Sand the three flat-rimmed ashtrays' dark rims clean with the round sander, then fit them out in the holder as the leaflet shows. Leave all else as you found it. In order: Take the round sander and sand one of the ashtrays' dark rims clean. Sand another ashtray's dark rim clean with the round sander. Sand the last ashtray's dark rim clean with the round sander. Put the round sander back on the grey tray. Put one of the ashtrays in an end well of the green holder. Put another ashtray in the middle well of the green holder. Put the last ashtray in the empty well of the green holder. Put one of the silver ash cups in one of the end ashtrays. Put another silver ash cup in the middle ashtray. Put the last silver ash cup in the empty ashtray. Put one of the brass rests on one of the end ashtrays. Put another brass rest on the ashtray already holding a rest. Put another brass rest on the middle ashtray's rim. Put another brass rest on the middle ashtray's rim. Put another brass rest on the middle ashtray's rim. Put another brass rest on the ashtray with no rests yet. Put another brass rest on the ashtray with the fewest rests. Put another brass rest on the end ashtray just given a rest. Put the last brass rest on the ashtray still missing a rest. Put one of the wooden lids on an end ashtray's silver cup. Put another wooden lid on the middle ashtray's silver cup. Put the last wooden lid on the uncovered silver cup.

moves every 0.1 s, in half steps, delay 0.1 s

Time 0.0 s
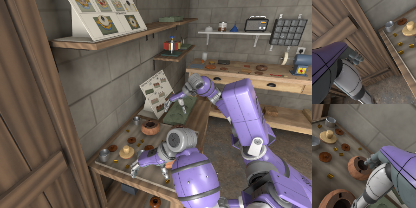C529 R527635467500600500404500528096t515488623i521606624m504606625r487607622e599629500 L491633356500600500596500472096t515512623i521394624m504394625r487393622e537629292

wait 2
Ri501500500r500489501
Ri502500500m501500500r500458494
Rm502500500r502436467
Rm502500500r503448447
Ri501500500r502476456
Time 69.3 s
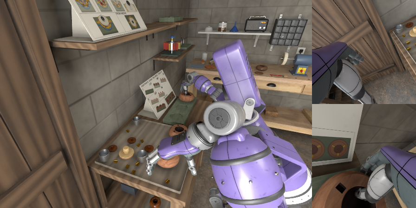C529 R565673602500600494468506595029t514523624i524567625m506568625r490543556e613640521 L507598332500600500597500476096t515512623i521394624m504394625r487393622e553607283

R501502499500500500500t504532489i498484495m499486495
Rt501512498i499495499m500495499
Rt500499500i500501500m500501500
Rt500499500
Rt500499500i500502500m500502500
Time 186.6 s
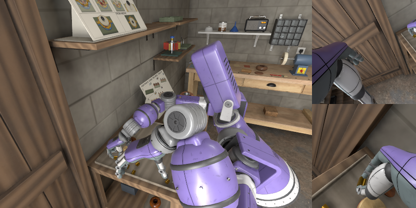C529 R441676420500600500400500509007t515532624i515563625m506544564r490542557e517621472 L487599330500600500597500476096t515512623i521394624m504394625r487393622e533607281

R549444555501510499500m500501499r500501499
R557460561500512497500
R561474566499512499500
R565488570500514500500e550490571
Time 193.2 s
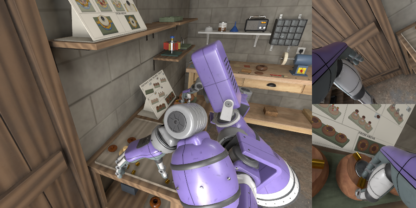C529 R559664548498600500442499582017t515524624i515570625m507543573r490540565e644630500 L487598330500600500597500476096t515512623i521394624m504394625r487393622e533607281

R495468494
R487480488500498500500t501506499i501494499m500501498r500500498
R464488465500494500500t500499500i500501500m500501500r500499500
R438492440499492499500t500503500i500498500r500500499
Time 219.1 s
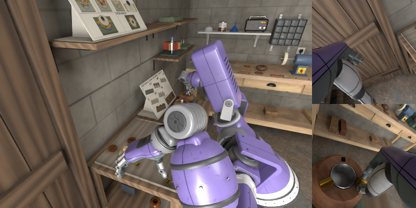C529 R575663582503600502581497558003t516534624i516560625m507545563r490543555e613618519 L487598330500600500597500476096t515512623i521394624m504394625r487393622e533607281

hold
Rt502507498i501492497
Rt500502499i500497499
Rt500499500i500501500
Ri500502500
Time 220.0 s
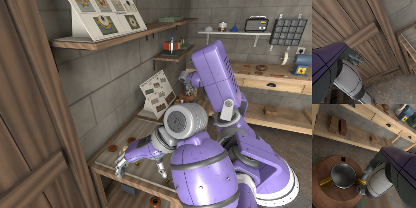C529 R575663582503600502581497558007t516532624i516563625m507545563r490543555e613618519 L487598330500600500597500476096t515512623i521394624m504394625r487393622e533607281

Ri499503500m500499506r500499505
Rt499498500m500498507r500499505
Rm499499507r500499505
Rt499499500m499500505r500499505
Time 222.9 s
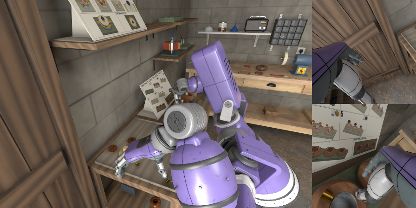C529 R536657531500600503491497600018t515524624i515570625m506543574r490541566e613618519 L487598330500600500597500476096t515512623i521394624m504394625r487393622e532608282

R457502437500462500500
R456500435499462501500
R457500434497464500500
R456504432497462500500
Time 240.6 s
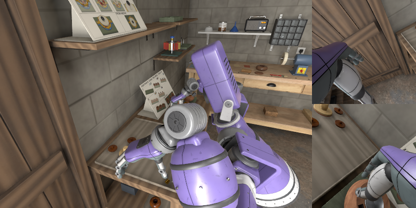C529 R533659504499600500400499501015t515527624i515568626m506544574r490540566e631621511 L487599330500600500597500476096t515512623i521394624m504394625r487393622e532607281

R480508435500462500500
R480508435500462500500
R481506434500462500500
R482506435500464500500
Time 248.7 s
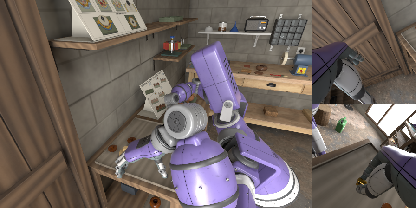C529 R524664443499600500498500400003t515533624i516558625m506544563r490542556e576618521 L487598330500600500597500476096t515512623i521394624m504394625r487393622e532607282

R526488598501538499500
R524490596501536501500
R526490598500536500500
R526490598501538499500
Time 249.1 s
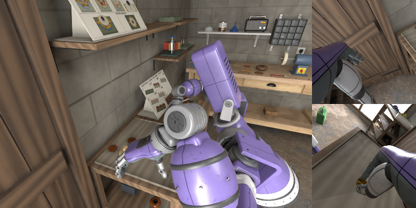C529 R530661466499600499467499405003t515533624i516558625m506544563r490542556e601618522 L487599330500600500597500476096t515512623i521394624m504394625r487393622e533607281

R524492596501538499500e581508479
R526492598501538499500e574510474
R526494595500536500500e561508475
R526494598501538499500e554506476
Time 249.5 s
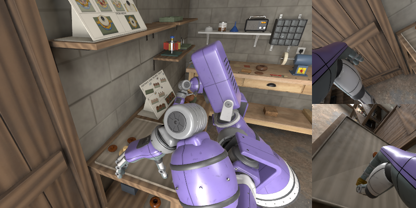C529 R536659486500600500443499418003t515533624i516558625m506544563r490542556e619619517 L487599330500600500597500476096t515512623i521394624m504394625r487393622e532607281

R524496596501538499500
R524498593501536499500
R517502568500526500500
R512502543500518500500
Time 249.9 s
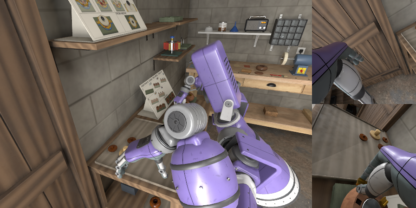C529 R541658505500600499425500434003t515533624i516558625m506544563r490542556e629620512 L487598330500600500597500476096t515512623i521394624m504394625r487393622e533607281

R506506522
R501508510503504500500
hold
hold
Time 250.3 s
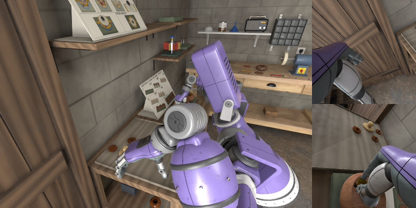C529 R543659513500600500418500443003t515533624i516558625m506544563r490542556e631619511 L487598330500600500597500476096t515512623i521394624m504394625r487393622e533607281

hold
R499502496501502499500
R497504494501504499500
R497510497501504499500
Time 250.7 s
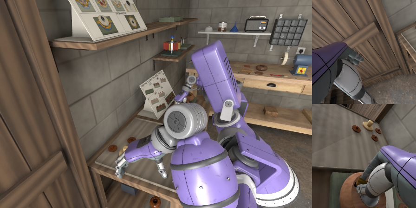C529 R543660513500600500417500444003t515533624i516558625m506544563r490542556e631619511 L487598330500600500597500476096t515512623i521394624m504394625r487393622e533607281

R500514500t502512496i501490497m500501499r500501500
R500514500
R500510500
R500508500
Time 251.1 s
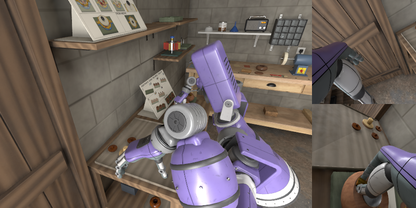C529 R543662513501600501416501446004t516533624i516558626m506545563r490543556e632619511 L487598330500600500597500476096t515512623i521394624m504394625r487393622e533607281

hold
R500504500
hold
hold
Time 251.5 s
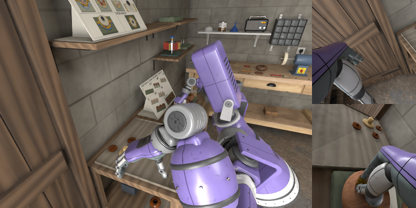C529 R543663513501600501416501446004t516534624i516559626m506545562r490543556e632619511 L487598330500600500597500476096t515512623i521394624m504394625r487393622e533607281

Rt501505498i501494498
Rt500501500i500500501
Rt500499500i500501500
Rt500499500i500502500
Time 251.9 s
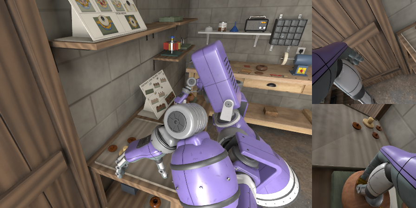C529 R543663513501600501416501446005t516533624i516559626m506545562r490543556e632619511 L487598330500600500597500476096t515512623i521394624m504394625r487393622e533607281

Rt500499499i499503499
Rt500498500i499504500
Rt500494500i499509500m500499504r500499504
Ri499510500r500499505
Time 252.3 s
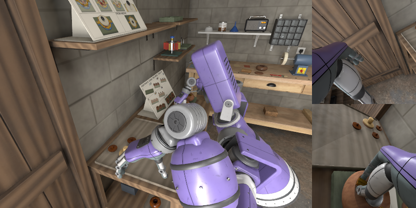C529 R543663513501600501416501446008t516531624i516560625m507545562r490543556e632619511 L487598330500600500597500476096t515512623i521394624m504394625r487393622e533607281

Rt499497500i499509500m500499508r500499505
Ri500506500m500500505r500499505
R500494500t500501500m500500504r500499505
R500484500m500500502r500499504
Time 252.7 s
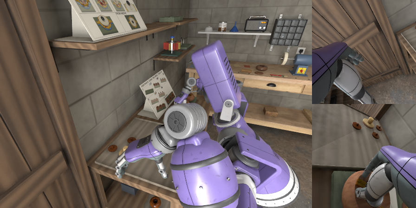C529 R543663513501600501416501446016t515526624i515569625m507544568r490542561e632619511 L487598330500600500597500476096t515512623i521394624m504394625r487393622e533607281

R500470500i500498500m500500502
R500460500i500496500m500500502
R499460499i500496500m500500502
R499470499i500497500e497506503
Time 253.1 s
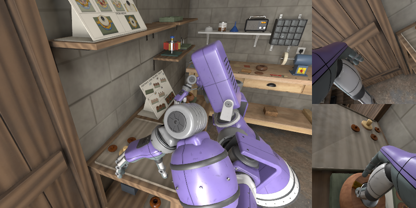C529 R543658513501600501416501446015t515527624i515570625m507544572r490541565e631619511 L487598330500600500597500476096t515512623i521394624m504394625r487393622e533607281

R500482500m500500502r500500501
hold
hold
hold
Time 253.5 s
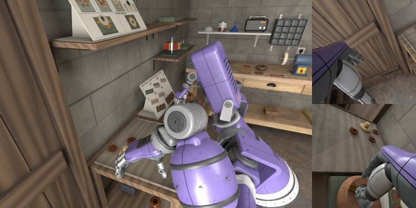C529 R543653512501600501416501446014t515527624i515567625m507544574r490541566e631619511 L487598330500600500597500476096t515512623i521394624m504394625r487393622e532607282

Rt500499501i500502501
Rt500491502i500511502m499501511
Rt500477502i501524502m498513534
Rt500468499i504531499m498538547
Rt500470497i508527497m498555538
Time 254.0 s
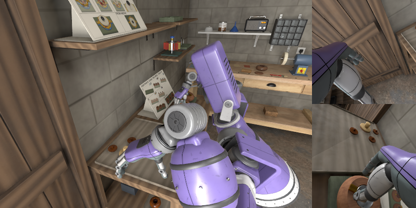C529 R543653512501600501416501446039t515512627i516585628m505548597r490541566e631619511 L487598330500600500597500476096t515512623i521394624m504394625r487393622e532607282

Rm502549518
Rm502529503
Rm502512499
hold
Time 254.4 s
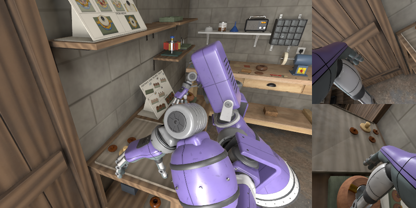C529 R543653512501600501416501446096t515488623i523604625m506603626r490541566e631619511 L487598330500600500597500476096t515512623i521394624m504394625r487393622e532607282

R500494500m500502500
R499486499
R497482497
R496486496500502500500
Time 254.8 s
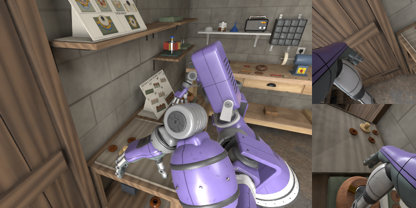C529 R543652512501600501416501446096t515488623i523604625m506606625r490541566e630619512 L487598330500600500597500476096t515512623i521394624m504394625r487393622e532607282

R484494479500506500500t500505501i501495500m500494500
R464500457500510500500t500511501i501489500m500489500
R450504438500514500500t500512501m500488500
R439508426499518501500t500513500i500494499m500488500
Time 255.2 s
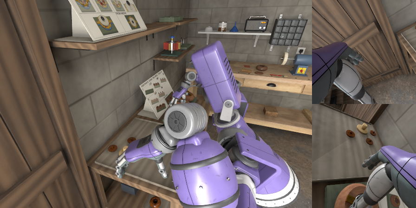C529 R539650508501600501414501449092t515493624i524598627m506601625r490541566e628618513 L487598330500600500597500476096t515512623i521394624m504394625r487393622e532607282

R434510417499520501500t500512500i500494499m500488500
R434514417499520501500t500513500i500489500m500488500
R434518417499520501500t500513500i500489500m500488500
R432518418500520503500t500512500i500488500m500488500
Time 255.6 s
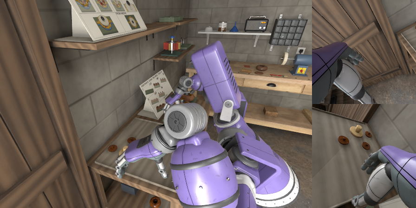C529 R524653489501600500407501463059t515510624i524585625m506584625r490541566e618617518 L487598330500600500597500476096t515512623i521394624m504394625r487393622e532607282

R432522418501520501500t500510500i500488500m500488500
R434524420500520500500t500509500i500488500m500490500
R435526418499520501500t500503500i500494500m500495500e379504509
R437528420499520501500t500502500i500496500m500497500
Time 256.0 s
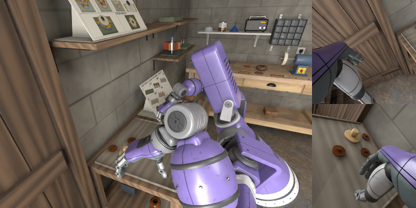C529 R510658472501600500403501477033t515523624i524570626m506570625r490541566e596618522 L487598330500600500597500476096t515512623i521394624m504394625r487393622e532607282

R438530421500520503500t500499500
R437534420499520501500t500504499i499496499m500497499r500500499
R438534424499520501500t500502500i500499500m500499500
R439536426501518501500t500503500i500499500m500499500
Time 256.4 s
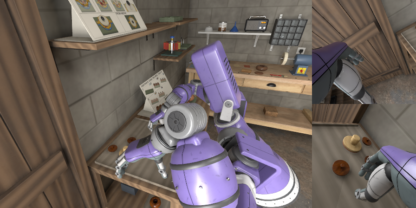C529 R497664455501600500400500491028t515524624i523567625m506567625r490541566e570620520 L487598330500600500597500476096t515512623i521394624m504394625r487393622e532607281

R451532439501516501500t500505499i500498499m500497499r500500499
R463526453500512500500t500501500i500501500m500501500r500500501
R478516472499508501500t500499500m500501500e462504475
R489506488e484500488
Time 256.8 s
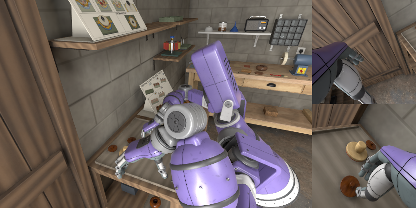C529 R487671443501600500400501501024t515528624i524566625m506566625r490541566e549625511 L487598330500600500597500476096t515512623i521394624m504394625r487393622e532607282

Re496498496
hold
hold
R501522501
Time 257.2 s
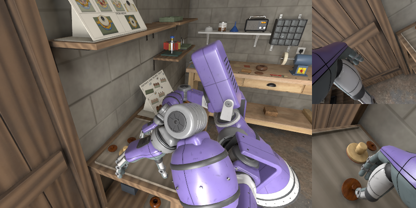C529 R486671442500600500400500502027t515526624i524568625m506567625r490541566e547625509 L487598330500600500597500476096t515512623i521394624m504394625r487393622e533607281

R501544501
R501546501
R500534500t500502500i500497500m500498500
R500524500i500499500m500499500r500500499
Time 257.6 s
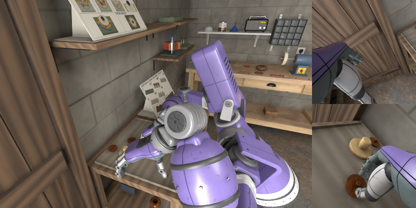C529 R486678443500600500400500502027t515526624i524568625m506567625r490541566e548628509 L487598330500600500597500476096t515512623i521394624m504394625r487393622e533607281

R500516500t500507499i500497499m500497499r500500498
R500510500t500499500i500499500m500501500r500499500
Rt500503500i500497500m500498500r500499500
Rt500499501i500500501m500499501r500500501
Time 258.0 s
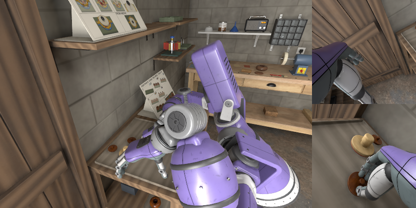C529 R486681443500600500400500502021t515530624i524565625m506565625r490540565e548631509 L487598330500600500597500476096t515512623i521394624m504394625r487393622e533607281

Rt500503500i500499500m500499500
Rt500500501i500498500m500499500
Rt500504500i500494500m500495500
Rt500504500i500495500
Rt500505500i500495500m500495500
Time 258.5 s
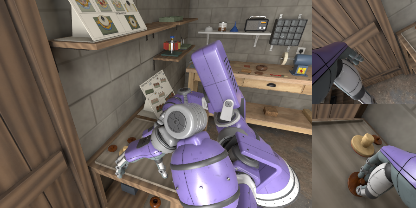C529 R486681443500600499400500502018t515531625i524562625m506564625r490540566e548631509 L487598330500600500597500476096t515512623i521394624m504394625r487393622e533607281

Rt500505500i500494500m500495500
Rt500504500m500495500
Rt500499500i500499500m500495500
Rt500503499i499497499m500499500
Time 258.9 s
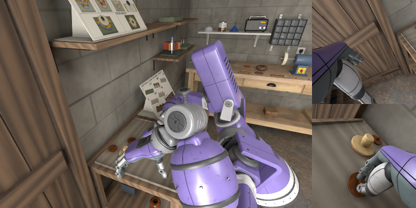C529 R486681443500600499400500502008t515535625i524557626m506557626r490540566e548631509 L487598330500600500597500476096t515512623i521394624m504394625r487393622e533607281

Rt501509497i499494498m500498498r500500499
Rt501514496i499493498m500497498r500500497
Rm500496498
Rt501511497r500500497
